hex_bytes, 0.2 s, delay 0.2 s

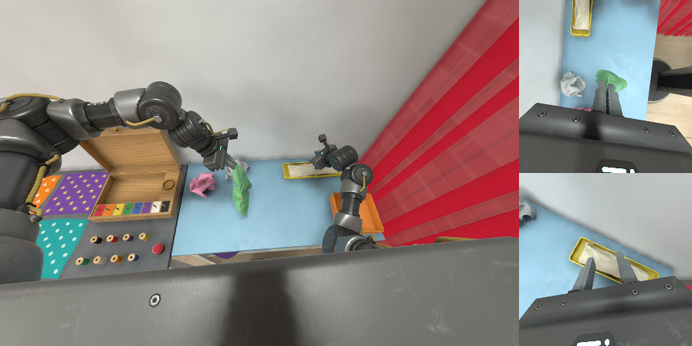R 253 641 510, -21 74 64, 75 -29 59, 38. L -92 496 356, 42 90 12, -5 15 -99, 2. Base. Head -5 57. Camera 838, 0 84 54, 100 0 0

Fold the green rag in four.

8356EE81A891921788A6B80181F7F37B27FC98AFFF800800800800800
